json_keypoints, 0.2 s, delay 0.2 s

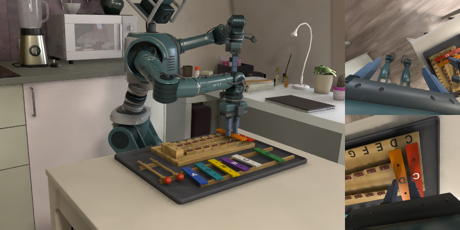R 414 -314 904, 0 0 -100, 73 69 0, 26. L 417 2 1113, 0 0 -100, 0 -100 0, 110. Base. Camera 369 -1697 1334, -13 96 -26, 99 14 2
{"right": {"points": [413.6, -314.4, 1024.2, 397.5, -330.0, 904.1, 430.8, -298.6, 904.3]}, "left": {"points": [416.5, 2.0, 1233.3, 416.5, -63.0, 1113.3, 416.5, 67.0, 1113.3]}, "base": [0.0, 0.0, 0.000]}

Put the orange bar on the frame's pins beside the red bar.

{"right": {"points": [413.4, -314.4, 1017.8, 400.1, -327.2, 897.7, 427.5, -301.3, 897.9]}, "base": [0.0, 0.1, 0.000]}
